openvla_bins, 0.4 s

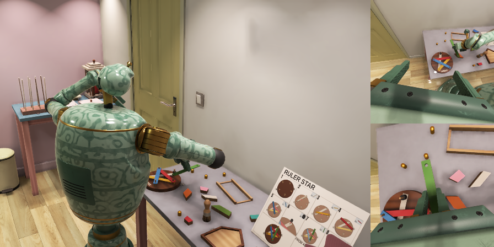R 10 241 1833, 31 76 57, 64 28 -72, 21. L -333 -100 1823, 62 65 44, 22 39 -89, 110. Base. Camera 970, 2 -94 -34

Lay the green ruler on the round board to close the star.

56 125 141 128 102 118 0 128 128 128 128 128 128 255 128 128 128
